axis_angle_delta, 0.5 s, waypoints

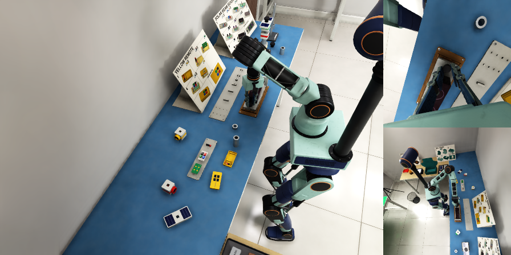R 288 -268 865, 0 0 -100, 90 43 0, 23. Base. Camera 307 880 2036, 18 -61 -77, -98 -19 -8

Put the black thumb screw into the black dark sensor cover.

rotation: 0.55 0.43 -0.71 0.2; gripper: 3.8
base: 0.0 0.0 0.0
